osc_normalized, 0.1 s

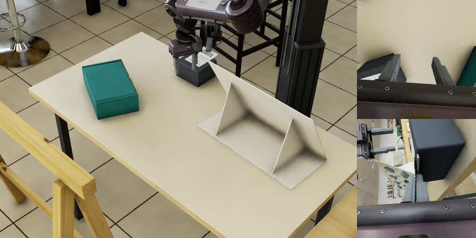R 269 -41 80, 31 94 -13, -5 -12 -99, 1. L 399 157 140, -1 0 -100, 97 22 -1, 57. Base. Camera 689 1716 1240, -13 -75 -65, -99 17 0

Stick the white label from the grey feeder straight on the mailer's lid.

[-0.007, -0.007, 0.034, 0.000, 0.000, 0.000, 1.00, 0.004, 0.000, 0.088, 0.000, 0.000, 0.000, 0.68, 0.000, 0.000, 0.000]
